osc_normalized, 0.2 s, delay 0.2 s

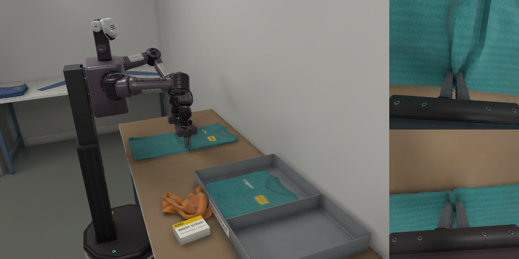R 437 -111 825, 0 0 -100, -100 0 0, 7. L 436 102 825, 0 0 -100, -100 -1 0, 5. Base. Camera 12 -1690 1645, 26 88 -40, 95 -31 -5

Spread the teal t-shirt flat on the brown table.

[0.047, 0.001, 0.050, 0.008, -0.018, 0.001, 0.89, 0.049, 0.002, 0.050, -0.003, -0.013, 0.001, 1.00, 0.000, 0.000, 0.000]
